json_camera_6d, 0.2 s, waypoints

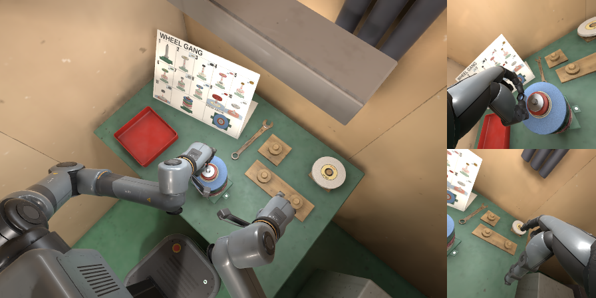R 125 172 749, 2 33 94, 72 -66 21, 71, tips 17 -13 122, 29 105 124, 6 44 75, -13 40 66. L -62 48 901, 1 33 94, -44 85 -30, 6, tips 17 -30 108, 25 -60 109, 6 -45 64, -14 -43 57. Base. Camera 1076, -2 -34 -94
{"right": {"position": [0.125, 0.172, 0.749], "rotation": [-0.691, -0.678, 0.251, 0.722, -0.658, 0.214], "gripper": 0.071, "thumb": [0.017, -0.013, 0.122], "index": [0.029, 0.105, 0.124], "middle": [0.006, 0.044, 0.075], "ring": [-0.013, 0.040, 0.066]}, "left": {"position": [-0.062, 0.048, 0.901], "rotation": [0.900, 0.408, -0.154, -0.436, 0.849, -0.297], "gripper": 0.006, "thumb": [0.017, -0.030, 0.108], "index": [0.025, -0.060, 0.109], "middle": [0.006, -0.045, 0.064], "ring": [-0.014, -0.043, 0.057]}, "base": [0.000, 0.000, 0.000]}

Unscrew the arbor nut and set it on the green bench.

{"right": {"position": [0.123, 0.171, 0.749], "rotation": [-0.691, -0.677, 0.253, 0.722, -0.658, 0.214], "gripper": 0.071, "thumb": [0.017, -0.013, 0.122], "index": [0.029, 0.105, 0.123], "middle": [0.006, 0.044, 0.075], "ring": [-0.013, 0.040, 0.066]}, "left": {"position": [-0.083, 0.016, 0.922], "rotation": [0.756, 0.614, -0.226, -0.654, 0.716, -0.245], "gripper": 0.000, "thumb": [0.018, -0.035, 0.106], "index": [0.025, -0.054, 0.106], "middle": [0.006, -0.045, 0.064], "ring": [-0.013, -0.043, 0.057]}, "base": [0.000, 0.000, 0.000]}
